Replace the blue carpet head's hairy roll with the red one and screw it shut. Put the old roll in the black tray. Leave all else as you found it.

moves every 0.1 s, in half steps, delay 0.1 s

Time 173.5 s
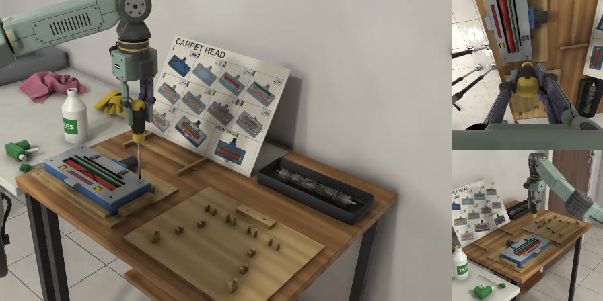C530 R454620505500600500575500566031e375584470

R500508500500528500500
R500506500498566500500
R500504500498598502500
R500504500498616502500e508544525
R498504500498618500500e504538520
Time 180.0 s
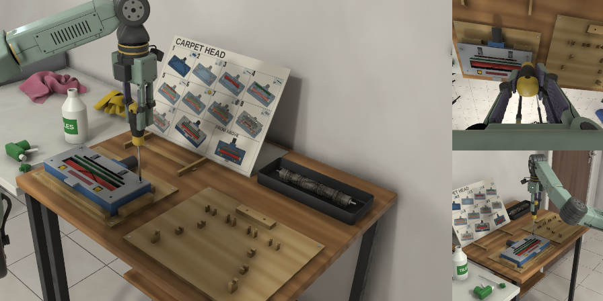C530 R454621505501600500569500428031e375593475

R498504500500620502500e502502502
R498504500500620502500e502502502
R500504502500618502500e502498500
R500504502500620502500e502498500
R500504502500618502500e502498500
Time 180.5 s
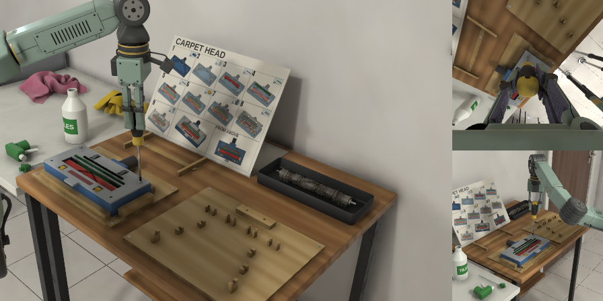C530 R454621505501600500478500402031e375593475

R500504500500620502500e502498500
R500504500502620502500e500496498
R500504500502620500500e498498498
R500504502500620500500e501508504
R500504502500620500500e502502502
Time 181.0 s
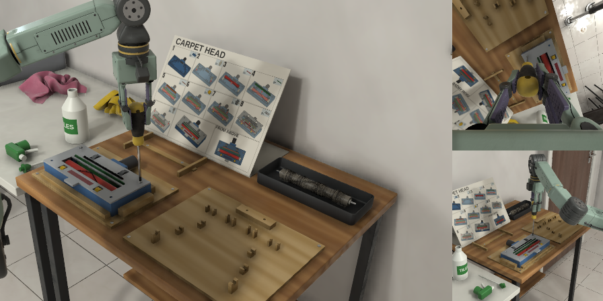C530 R454621505500600500403500475031e375592475

R500504502500620500500e500504502
R500504500500618500500e498498498
R502504500500620500500
R502502500500614500500e504520509
R502494500500570500500
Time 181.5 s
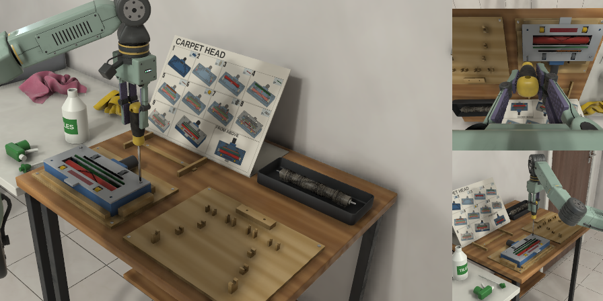C530 R454621505500600500432500573031e376594476

R500488500500516500500
R500488500500454500500
R500492500500408500500
R500498500500392500500
R500498500502396500500
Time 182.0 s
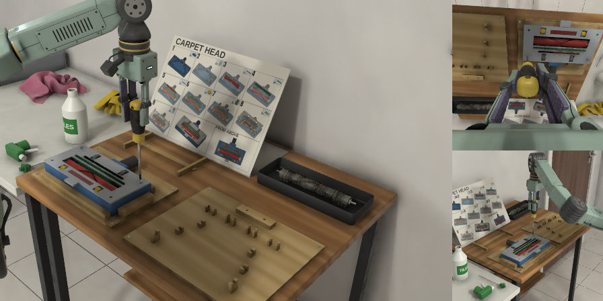C530 R454620505500600500416500554031e377592475

R500500500502400500500
R500500500500404498500
R500500500500402498500
R500498500500406500500e499478486
R500498498500418500500e500498500
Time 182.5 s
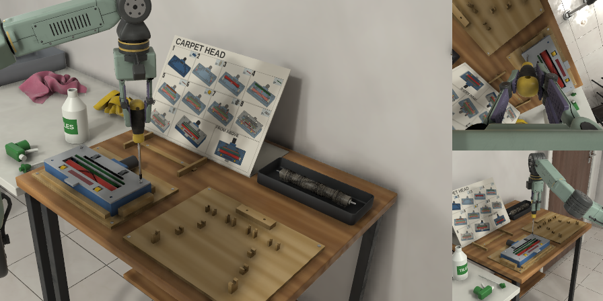C530 R454620505500600500406500466031e375584471

R500500500500438500500
R500500500500464500500e500504502
hold
R500500500
hold
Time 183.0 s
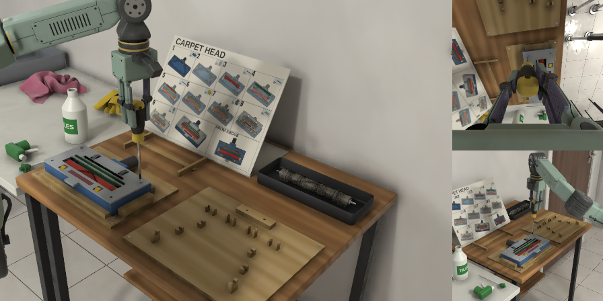C530 R454620505500600500425500434031e375584470

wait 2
R502502498
R502504498
R500506498
R500508500500510500500
R500508500500526500500
R500506500500546500500
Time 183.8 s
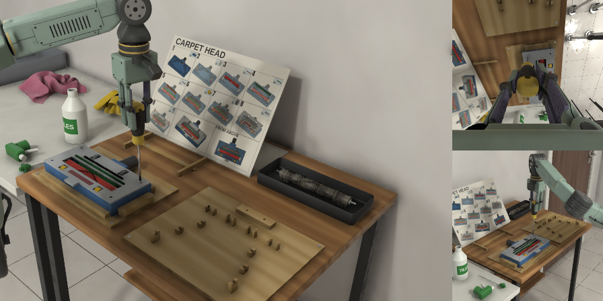C530 R454621505500600500423500436031e375585471

R500504500500558500500
R500504502500542500500
hold
hold
hold
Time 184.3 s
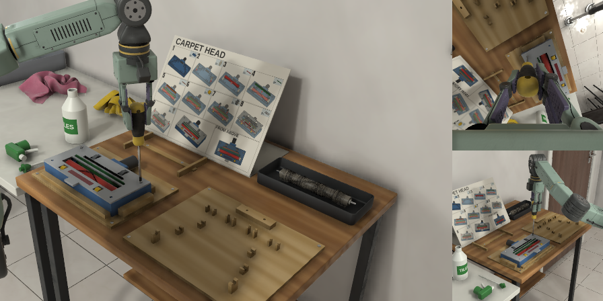C530 R454621505500600500407500464031e375588473

R500502500500494500500
R500500500500486500500
R500492500500488500500
R498482502500486500500
R495476505500448500500
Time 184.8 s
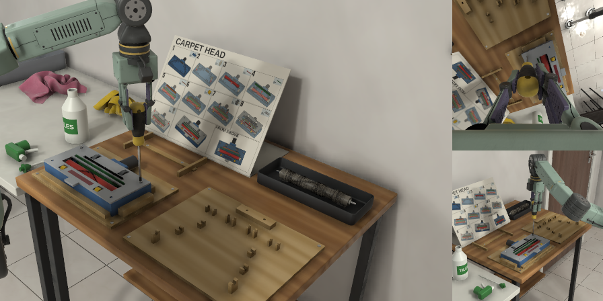C530 R455621505500600500410500457031e375587472

R490480508500406500500
R483484516500388500500e493478485
R476486522502384500500e491486488
R470490529502384500500e488500494
R462490533500386500500e488498494
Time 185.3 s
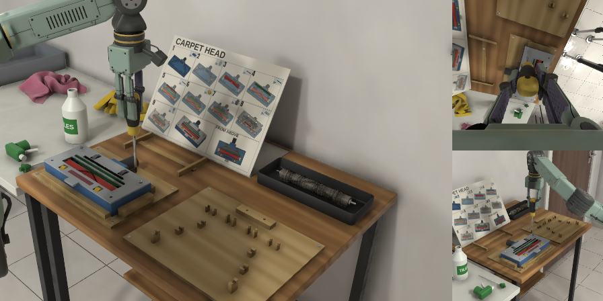C530 R450616509500600500477500403031e374582469

R457492538500386500500e487504499
R452492542500384500500e487500495
R449496544500384500500e485510499
R447496547500384502500e489504496
R446496549500382502500e490512502
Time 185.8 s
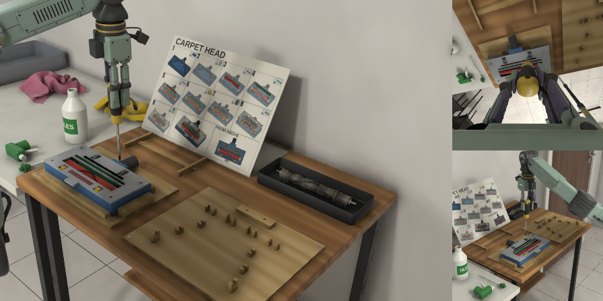C530 R439614519501600500566499424031e371583468

R444498550502384502500e492506500
R446500549502386500500
R446500549500384500500e498504500
R449502546500384500500e499510506
R452506544500386502500e502502502
